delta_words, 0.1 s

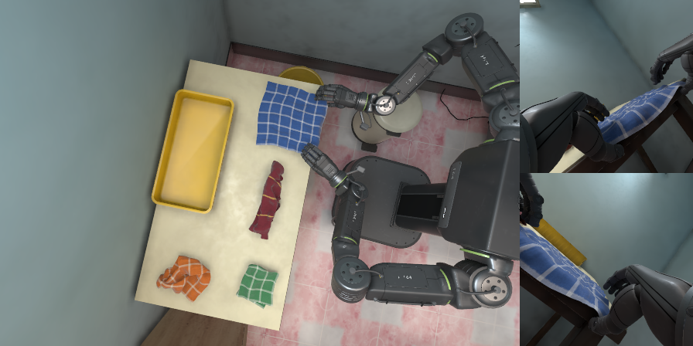R 217 987 331, -71 68 17, -67 -73 16, 49, tips 12 8 104, 17 71 105, 3 70 105, -10 71 102, -23 73 92. L 182 988 155, -45 66 61, 57 73 -37, 49, tips 13 -8 104, 18 -70 105, 4 -70 105, -11 -71 102, -23 -73 92. Base. Camera 995, 0 100 8, 100 0 0

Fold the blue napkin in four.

R right 1 up 8 open 1t500500501i500500500m500500500r500500500l500500500 L up 8 tipaway 0 open 1t500500500i500500500m500500500r500500500 B500500500
